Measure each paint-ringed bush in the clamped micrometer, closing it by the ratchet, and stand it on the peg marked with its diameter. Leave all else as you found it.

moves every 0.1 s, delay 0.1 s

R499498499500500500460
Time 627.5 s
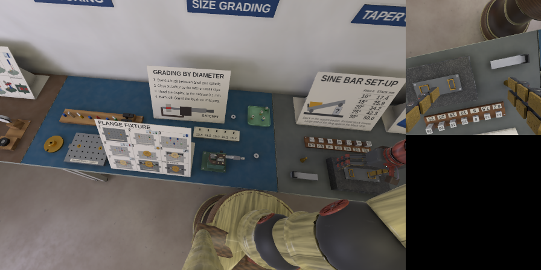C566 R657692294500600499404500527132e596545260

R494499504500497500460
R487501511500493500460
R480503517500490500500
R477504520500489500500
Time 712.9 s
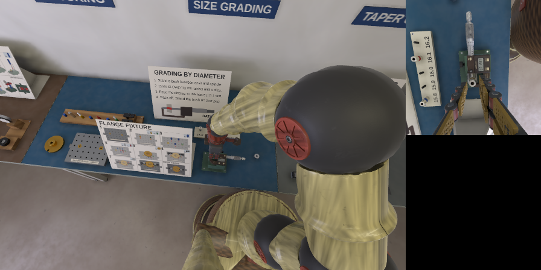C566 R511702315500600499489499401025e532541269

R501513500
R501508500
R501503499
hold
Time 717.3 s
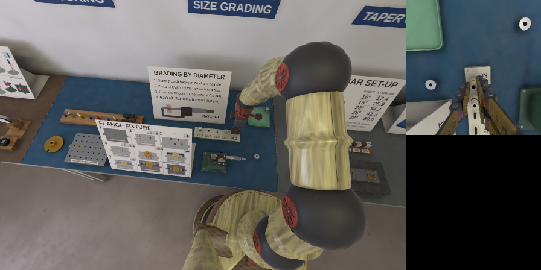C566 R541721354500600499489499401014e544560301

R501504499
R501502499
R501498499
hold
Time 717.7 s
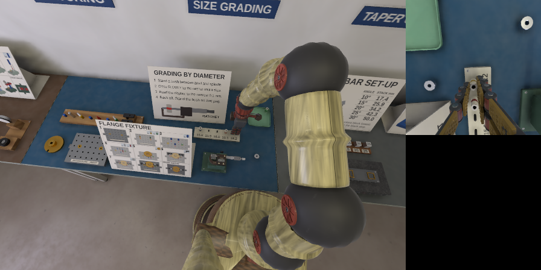C566 R541722354500600499489499401014e544562302

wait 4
R500498499500500500512
hold
hold
hold
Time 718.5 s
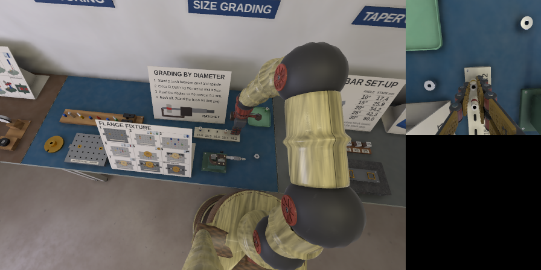C566 R541722354500600499489499401014e544561302

hold
hold
hold
hold
R501490498
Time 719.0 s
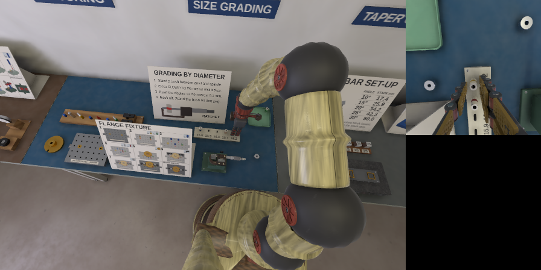C566 R541722354500600499489499401026e544561302

R502482499
R510475505
R519475512
R530483522
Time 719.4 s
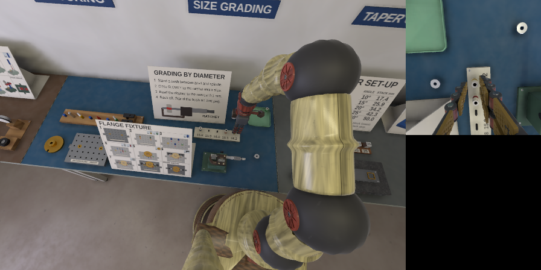C566 R543715355500600499489499401026e545558299

R539494528
R543501530500500500500
R543501530
R542500529
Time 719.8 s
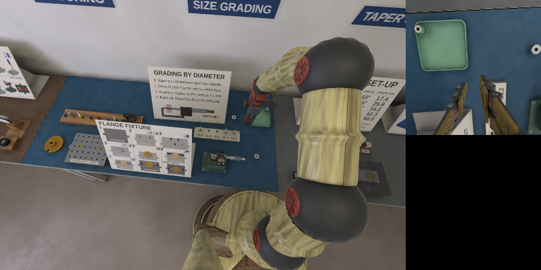C566 R559713367499600498489498401026e553560302

R542499529
R542499530
R542500530
R541500530
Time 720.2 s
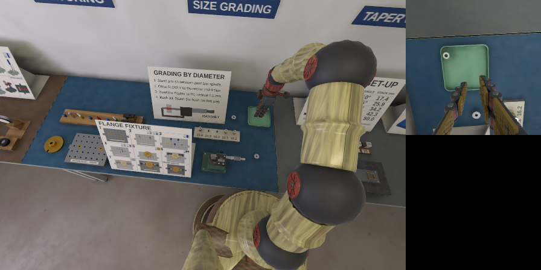C566 R576713380499600498489498401026e562566309

R538500527
R530500521
R520499513
R510498506
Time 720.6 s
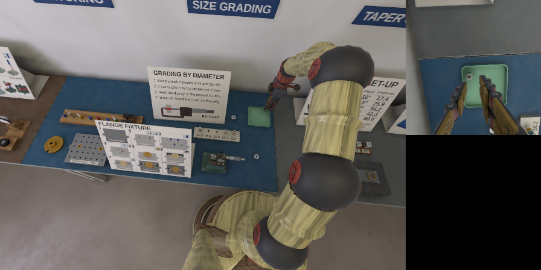C566 R589714390499600498489498401026e569574314

hold
hold
R500498499
R501500499
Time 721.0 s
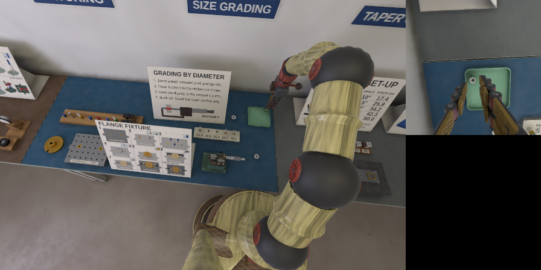C566 R591714392500600499489499401026e571575316

R501506499
R500513499
R499518499
R500518499501500500474
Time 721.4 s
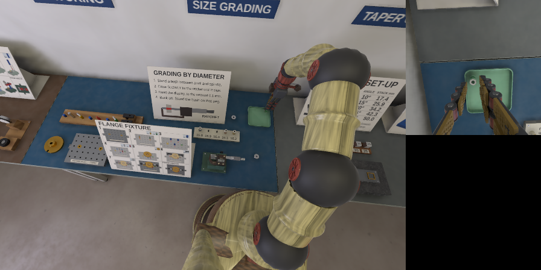C566 R591718392500600499489499401026e571577317

R500514499
R501508499
R500503499500500500500
hold
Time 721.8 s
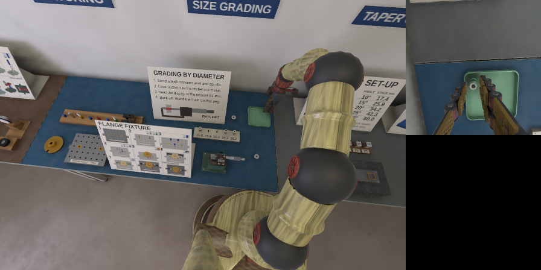C566 R591724392500600499489499401025e571581319

hold
hold
hold
hold
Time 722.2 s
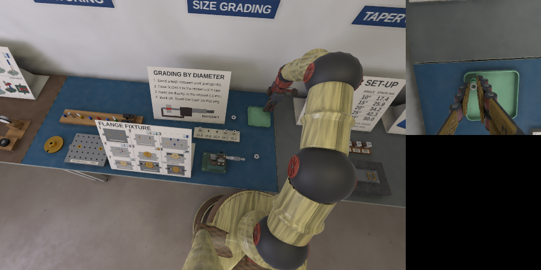C566 R591724392500600499489499401014e571581319

R501488498
R500476498
R498462497
R493456492
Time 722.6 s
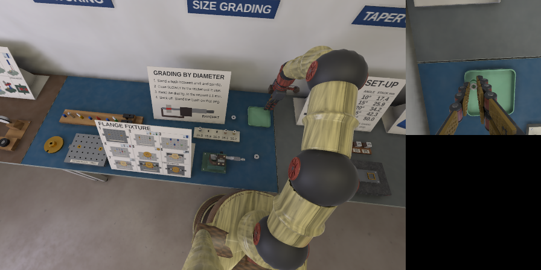C566 R590718391500600499489499401014e571578317

R480464480499500500500
R468478468497500501500
R460489460
R458491460497500501500
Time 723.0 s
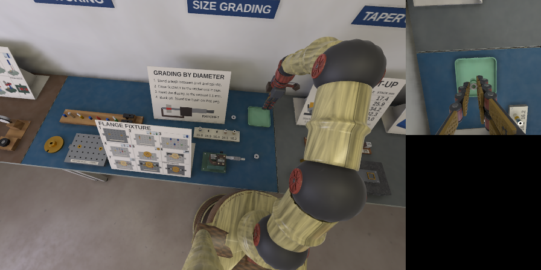C566 R581706383500600498489498401014e566566309

R458492459497500501500
R458492459497500501500
R458493459497500501500
R458493459496500501500
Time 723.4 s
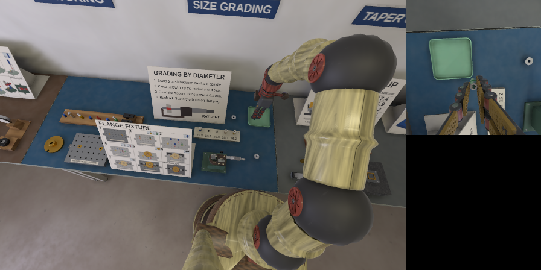C566 R564703366500600495489495401014e557557300

R458492459
R458492459497500501500
R458492459497500501500
R458493459497500501500
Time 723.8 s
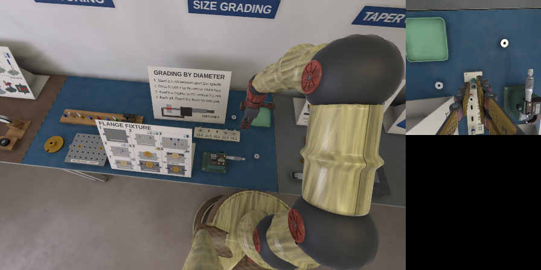C566 R547700350500600492489492401014e549550291

R458493459497500502500
R458494459496500502500
R458495459
R458497459497500501500
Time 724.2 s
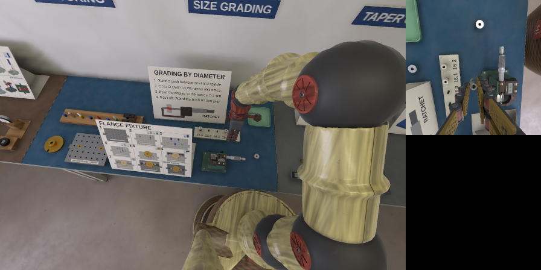C566 R530698334499599488489488401014e541545281

R458498459497500501500
R460500461497500502500
R471505471
R484510483
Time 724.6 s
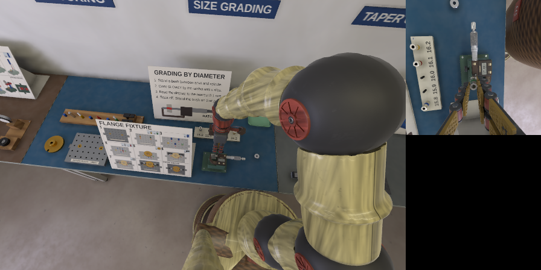C566 R513698318499599486489486402014e534542274

R494507493
R499502498499500501500
hold
hold
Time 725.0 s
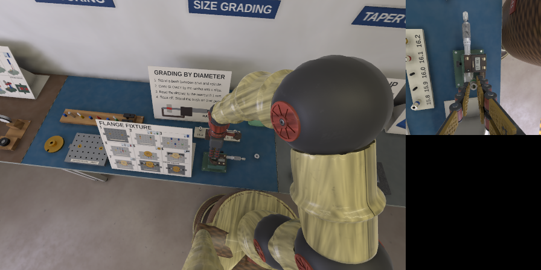C566 R511701315498599485490484402014e532543274

R500503498
R500508499
R500510501
R501508503
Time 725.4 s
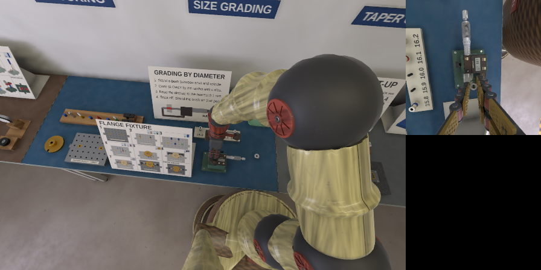C566 R511703315498599484490484402014e531544276

R501506503
R502504502
R501502502
R501501503
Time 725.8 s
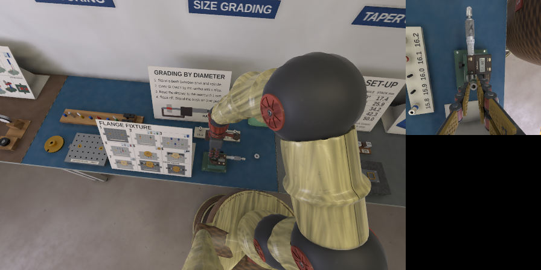C566 R511706317498599484490484402014e531546279

hold
R501500500
hold
hold
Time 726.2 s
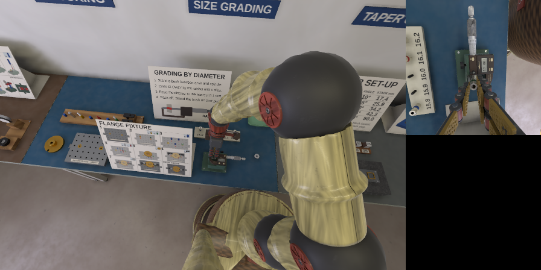C566 R511707318498599484490484402014e531547280

hold
R500499496508501499500
R500499493515501498512
R500499492513500498500
hold
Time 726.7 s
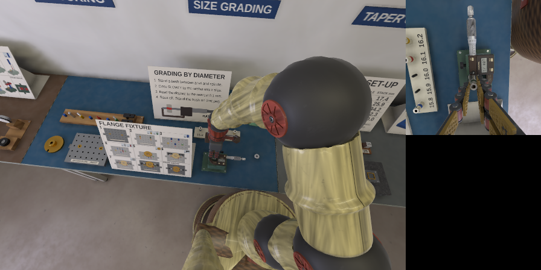C566 R511707316499600495489495401014e530545275

hold
hold
hold
hold
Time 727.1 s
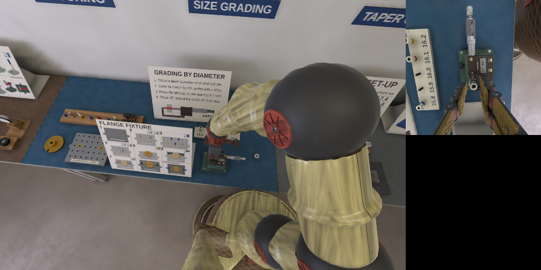C566 R511707316500600499489499401026e530545273

hold
hold
hold
R502491499
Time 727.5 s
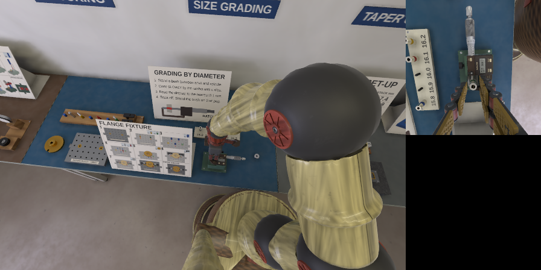C566 R511707316500600499489499401026e530545273

R505484499
R519484497
R534490495
R546495493
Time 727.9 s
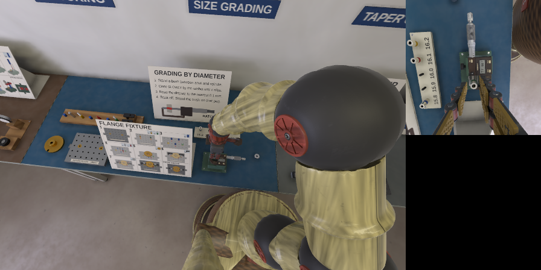C566 R514703316500600499489499401026e534542269

R550497494
R552499493
R551499493
R547502493
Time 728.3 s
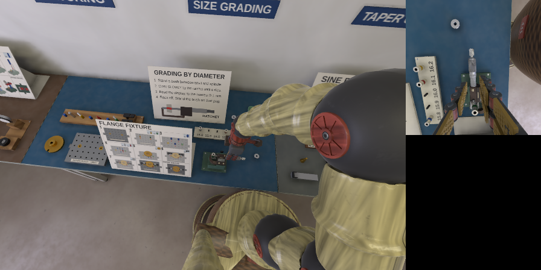C566 R533702313499600498489498401026e542540266

R541505494
R527511495
R513514497
R504510499
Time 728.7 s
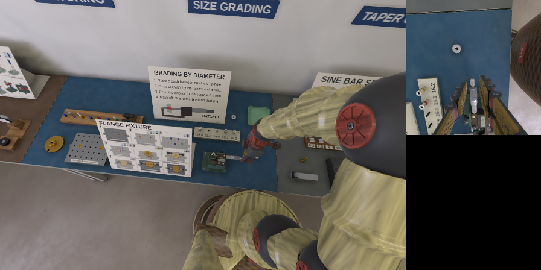C566 R548705312498600498489498401026e548541268

R501503499
R501499499501500499500
R501499498
hold
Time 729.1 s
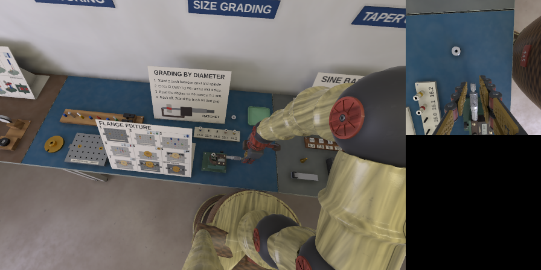C566 R549708311500600499489499401026e549542270

hold
hold
hold
R501499499
